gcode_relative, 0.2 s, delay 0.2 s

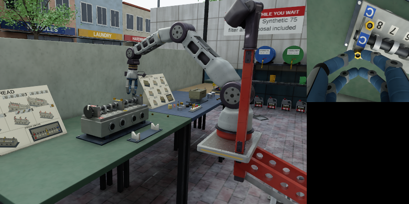R 974 -83 199, 6 3 -100, -38 93 0, 9, tips 19 -12 147, 18 13 146, -18 7 144, -18 -6 144. Base. Camera 56 1088 441, 53 -83 -20, -84 -54 2

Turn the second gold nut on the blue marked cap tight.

G91 G1 X-2.0 Y-6.9 Z-0.1 A-0.4 B-0.3 C-24.1 S0.0
